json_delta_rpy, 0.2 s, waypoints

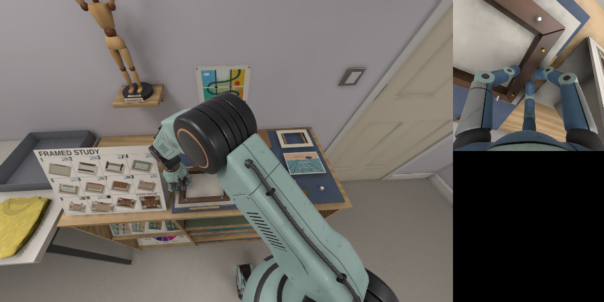R 400 386 43, 0 0 -100, 1 100 0, 24, tips 0 -25 147, 14 11 145, -14 11 144. Base. Camera 43 205 737, 60 -4 -80, -7 -100 0

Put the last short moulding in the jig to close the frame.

{"arm": {"position": {"x": 0.0, "y": -0.1, "z": 0.4}, "grip": 0.29, "thumb": {"thumb_x": 0.0, "thumb_y": -5.1, "thumb_z": -0.8}, "index": {"index_x": 9.6, "index_y": 3.5, "index_z": 1.5}, "middle": {"middle_x": -9.6, "middle_y": 3.5, "middle_z": 1.5}}}
